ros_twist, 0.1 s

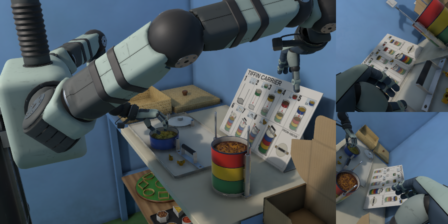R 597 -244 421, 6 15 -99, 31 94 16, 81, tips 13 -10 103, 18 89 104, 3 90 105, -11 90 102. L 442 282 109, 47 -19 -86, -79 33 -51, 17, tips 13 -24 104, 17 -54 105, 3 -54 105, -10 -54 102. Base. Camera 82 -872 654, 30 88 -36, 94 -34 -6

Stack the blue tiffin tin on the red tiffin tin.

right_twist: {linear: {x: 0.000, y: 0.000, z: 0.000}, angular: {x: 0.00, y: 0.00, z: 0.00}}
right_gripper: {position: 0.081}
right_thumb: {thumb_x: 0.000, thumb_y: 0.000, thumb_z: 0.000}
right_index: {index_x: 0.000, index_y: 0.000, index_z: 0.000}
right_middle: {middle_x: 0.000, middle_y: 0.000, middle_z: 0.000}
right_ring: {ring_x: 0.000, ring_y: 0.000, ring_z: 0.000}
left_twist: {linear: {x: -0.061, y: 0.187, z: -0.056}, angular: {x: 0.00, y: -0.04, z: 0.41}}
left_gripper: {position: 0.017}
left_thumb: {thumb_x: 0.000, thumb_y: 0.000, thumb_z: 0.000}
left_index: {index_x: 0.000, index_y: 0.000, index_z: 0.000}
left_middle: {middle_x: 0.000, middle_y: 0.000, middle_z: 0.000}
left_ring: {ring_x: 0.000, ring_y: 0.000, ring_z: 0.000}
cmd_vel: {linear: {x: 0.000, y: 0.000}, angular: {z: 0.00}}
